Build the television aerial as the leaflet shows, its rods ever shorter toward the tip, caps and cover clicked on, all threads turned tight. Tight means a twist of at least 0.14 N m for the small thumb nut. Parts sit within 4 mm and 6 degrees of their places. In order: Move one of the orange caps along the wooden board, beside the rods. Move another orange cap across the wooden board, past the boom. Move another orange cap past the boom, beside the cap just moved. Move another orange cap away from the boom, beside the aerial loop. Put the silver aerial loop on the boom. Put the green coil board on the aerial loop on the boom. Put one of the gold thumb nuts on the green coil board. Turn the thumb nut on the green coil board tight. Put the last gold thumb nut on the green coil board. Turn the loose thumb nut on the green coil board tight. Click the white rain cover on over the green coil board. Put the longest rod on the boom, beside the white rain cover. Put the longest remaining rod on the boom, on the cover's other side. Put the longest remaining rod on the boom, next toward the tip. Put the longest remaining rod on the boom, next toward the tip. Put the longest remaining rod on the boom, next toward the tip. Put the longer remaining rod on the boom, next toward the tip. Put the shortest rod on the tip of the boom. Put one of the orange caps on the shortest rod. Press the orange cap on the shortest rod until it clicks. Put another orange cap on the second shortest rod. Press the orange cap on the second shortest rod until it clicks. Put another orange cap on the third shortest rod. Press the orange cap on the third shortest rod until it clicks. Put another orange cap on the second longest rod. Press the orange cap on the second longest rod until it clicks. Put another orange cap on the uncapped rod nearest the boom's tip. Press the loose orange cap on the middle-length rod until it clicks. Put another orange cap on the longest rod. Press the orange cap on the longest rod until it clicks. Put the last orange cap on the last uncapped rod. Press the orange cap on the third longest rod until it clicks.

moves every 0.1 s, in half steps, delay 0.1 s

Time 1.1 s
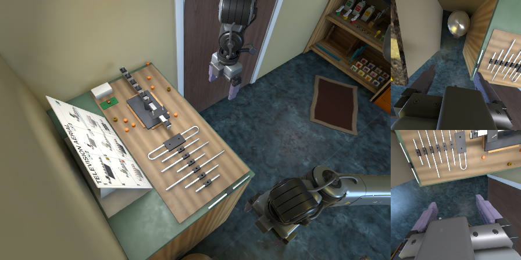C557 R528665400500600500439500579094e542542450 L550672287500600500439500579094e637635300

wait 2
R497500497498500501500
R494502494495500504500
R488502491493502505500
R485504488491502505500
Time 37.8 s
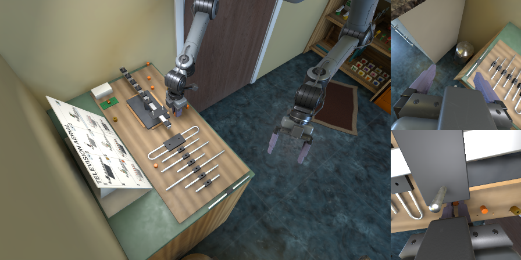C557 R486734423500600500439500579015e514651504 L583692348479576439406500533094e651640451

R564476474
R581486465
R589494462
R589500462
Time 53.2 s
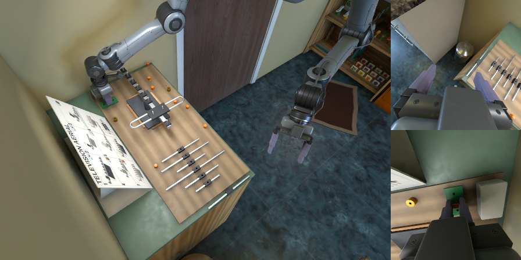C557 R403734438500600500439500579019e480648475 L583692348479576439406500533094e651640451

R531420486
R554422476
R570430469
R581442463
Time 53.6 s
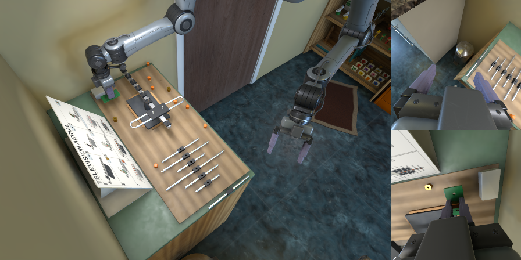C557 R414717433499600500439500579019e491651479 L583692348479576439406500533094e651640451

R587452460
R591462458
R595468458
R593468458
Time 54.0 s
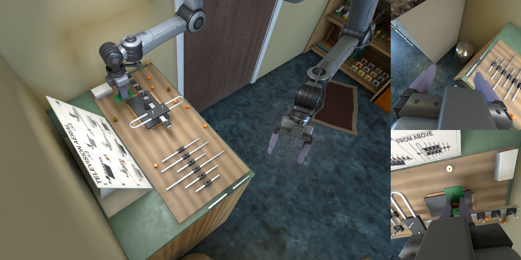C557 R434708424499600500439500579019e500653485 L583692348479577439406500533094e651640451

R593468458
R593472458
R593476458
R587488460
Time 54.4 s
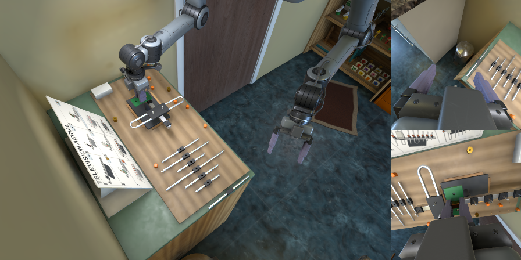C557 R455701415500600500439500579019e503653491 L583692348479577439406500533094e651640451

R577504463
R550518475
R523524489
R506516496
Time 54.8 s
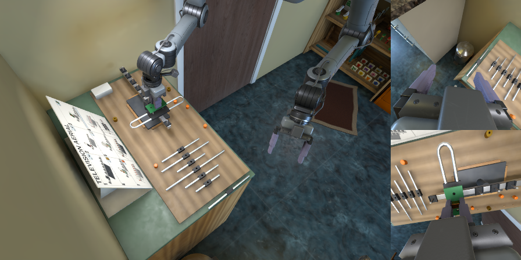C557 R466704409500600500439500579019e503653491 L583692348479576439406500533094e651640451

R502506500
hold
hold
R498508500
R498516500500500502500
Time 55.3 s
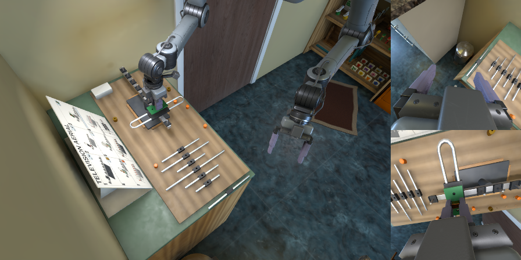C557 R466705409500600500439500579019e504653491 L583692348479576439406500533094e651640451

R500518500
R500520500
R500520500
R500518500
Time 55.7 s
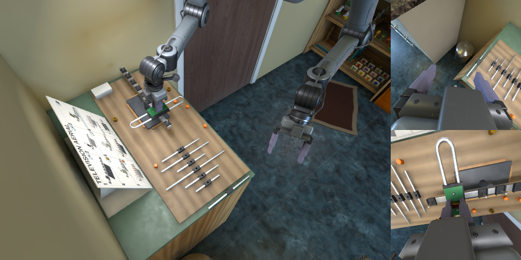C557 R466709409499600500439500579019e504653491 L583692348479576439406500533094e651640451

hold
hold
R500504500500500500510
R500502500500500500509
hold
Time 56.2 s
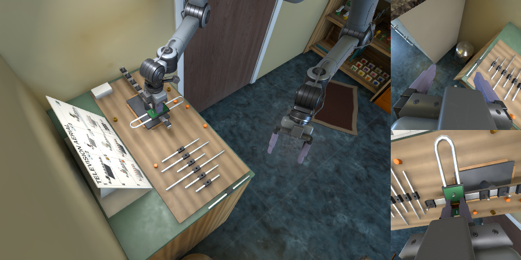C557 R466711409499600499439500579019e505653491 L583692348479576439406500533094e651640451

hold
hold
hold
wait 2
R500486500
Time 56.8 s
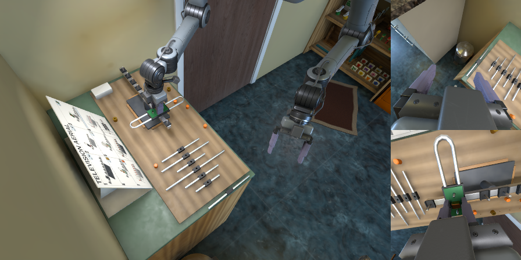C557 R466711409499600500439500579028e505653491 L583692348479576439406500533094e651640451

R498472500
R490464501
R476466502500500500503
R448488503
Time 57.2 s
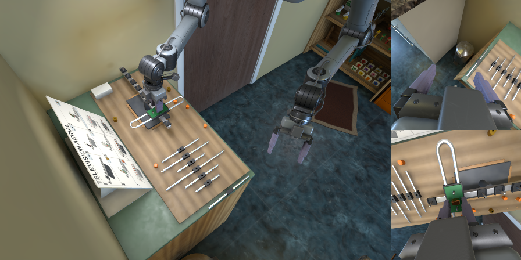C557 R465706409499600499439500579028e504653491 L583692348479576439406500533094e651640451

R424510503
R414528504
R412538504
R414542504
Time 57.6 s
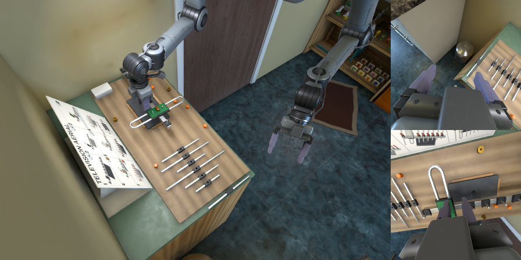C557 R448708410500600500439500579031e500652483 L583692348479576439406500533094e651640451

R414544504
R412544504500500500500
R412544504
R416542504
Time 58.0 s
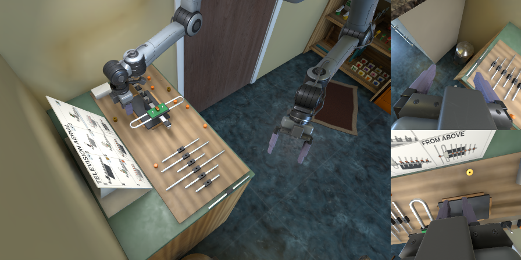C557 R429718411500600500439500579031e491650473 L583692348479576439406500533094e651640451

R424538505
R444528504
R464518502
R484508501
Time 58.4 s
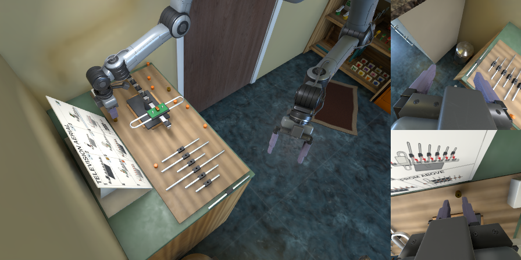C557 R414726412500600500439500579031e481646467 L583692348479576439406500533094e651640451

hold
hold
hold
hold
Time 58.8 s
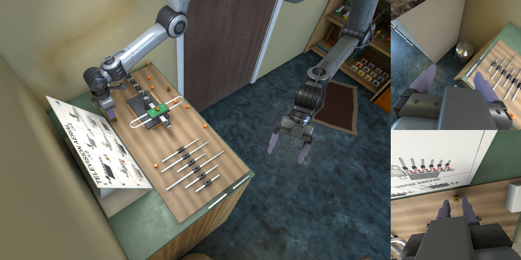C557 R413726412500600500439500579031e481646467 L583692348479576439406500533094e651640451

R500514500
R502528500
R502536500
R500540500
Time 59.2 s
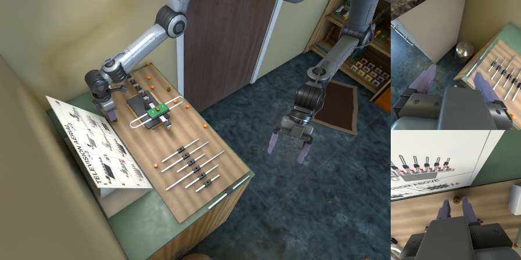C557 R413731412500600500439500579031e480645465 L583692348479576439406500533094e651640451

R498538500
R500528500
R500514500
hold
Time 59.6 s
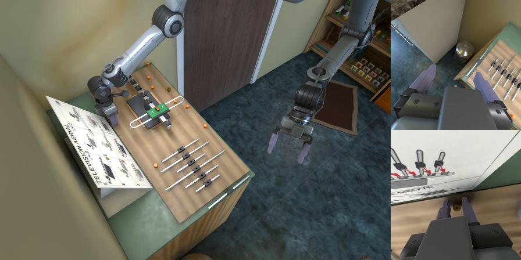C557 R413738412500600500439500579031e477644463 L583692348479576439406500533094e651640451

hold
R500500500500500500469
hold
hold
hold
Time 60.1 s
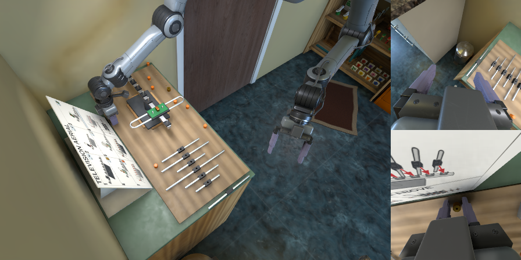C557 R413738412500600500439500579021e477644463 L583692348479576439406500533094e651640451

hold
hold
hold
hold
R500486500
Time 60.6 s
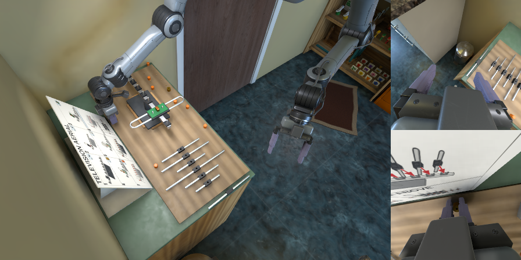C557 R413738412500600500439500579017e477644463 L583692348479576439406500533094e651640451

R504468500500496500500
R524448496500488500500
R549434491500478500500
R569434487502470500500
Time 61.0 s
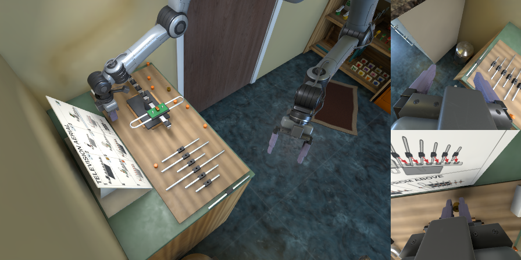C557 R418727411499600499432500573017e485648469 L583692348479576439406500533094e651640451

R577440485502464500500
R579446485500462498500
R579448485500464498500
R577448485500464498500
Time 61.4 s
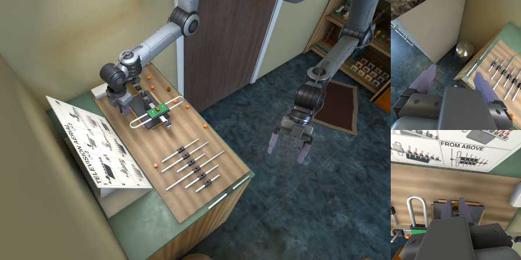C557 R435714408499600500415500553017e495651476 L583692348479577439406500533094e651640451

R577448485500462500500
R577450485500462500500
R577456485500464498500
R569472487500468498500
